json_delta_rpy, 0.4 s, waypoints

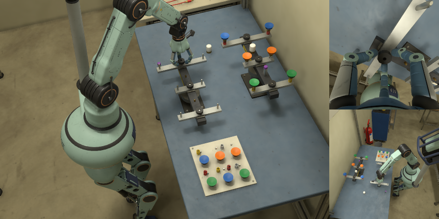R 374 249 120, 1 0 -100, 3 -100 0, 36, tips 0 -25 146, 23 14 146, -23 14 146. Base. Camera 95 -1209 1597, 7 62 -78, 97 -23 -9

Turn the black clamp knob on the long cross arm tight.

{"arm": {"position": {"x": 0.2, "y": -0.4, "z": 0.0}, "rotation": {"roll": -0.1, "pitch": 0.0, "yaw": 50.6}, "grip": 0.28, "thumb": {"thumb_x": 0.0, "thumb_y": -1.5, "thumb_z": 0.0}, "index": {"index_x": 0.5, "index_y": 0.4, "index_z": 0.0}, "middle": {"middle_x": -0.2, "middle_y": 0.1, "middle_z": 0.0}}, "base": {"forward": 0.0, "left": 0.1, "turn_left": 0.0}}
